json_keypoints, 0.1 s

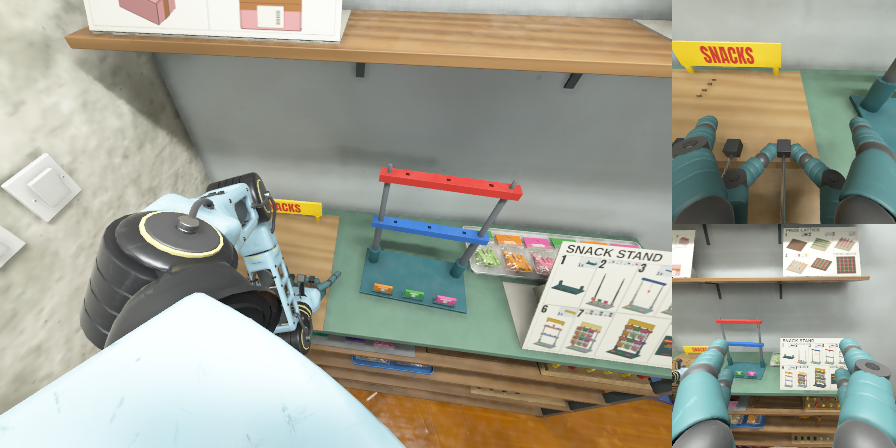R 330 -379 474, 74 67 -5, 67 -74 0, 112, tips 19 -66 131, 19 66 131, -19 66 131, -19 -66 131. L 307 390 59, 69 60 -41, 66 -75 1, 112, tips 18 75 127, 19 -75 127, -19 -14 133, -19 14 133. Base. Head 48 50. Camera 102 56 751, 43 48 -77, 74 -67 0
{"right": {"points": [241.0, -459.0, 479.9, 286.0, -329.9, 473.4, 374.1, -427.8, 473.6], "thumb": [18.7, -65.9, 131.3], "index": [18.6, 65.8, 131.1], "middle": [-18.6, 66.4, 131.0], "ring": [-18.6, -66.2, 131.0]}, "left": {"points": [224.1, 317.8, 108.4, 350.2, 340.4, 60.1, 263.2, 439.3, 58.8], "thumb": [18.1, 74.6, 127.2], "index": [18.6, -75.2, 127.0], "middle": [-18.6, -13.6, 133.2], "ring": [-18.6, 13.6, 132.7]}, "base": [0.0, 0.0, 0.000], "head": [0.839, 0.874]}

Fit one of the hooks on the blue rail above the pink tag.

{"right": {"points": [241.1, -458.8, 480.0, 286.2, -329.8, 473.4, 374.3, -427.7, 473.7], "thumb": [18.7, -66.2, 130.6], "index": [18.6, 66.1, 130.5], "ring": [-18.6, -66.1, 131.0]}, "left": {"points": [224.7, 318.4, 107.9, 350.8, 340.9, 59.7, 263.8, 439.8, 58.3], "thumb": [18.1, 74.8, 127.1], "index": [18.6, -74.9, 126.7], "middle": [-18.6, -0.7, 128.2], "ring": [-18.6, -1.0, 126.6]}}
